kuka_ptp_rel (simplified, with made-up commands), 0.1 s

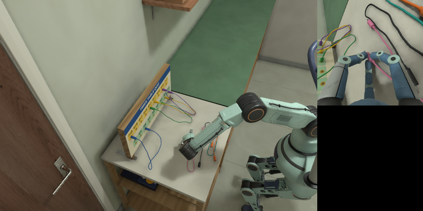R joints -36 49 77 -53 78 -41, 508 172 27, 20 -74 -64, -17 62 -77, 10, tips 0 -15 147, 11 2 144, -12 2 144. Torso joints 193. Base. Camera 259 963 1198, 33 -59 -73, -90 -43 -6

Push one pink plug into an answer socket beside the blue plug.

PTP_REL {A1 -0.44, A2 -1.47, A3 0.90, A4 -1.36, A5 -0.94, A6 -1.79}
GRIP(0.0)
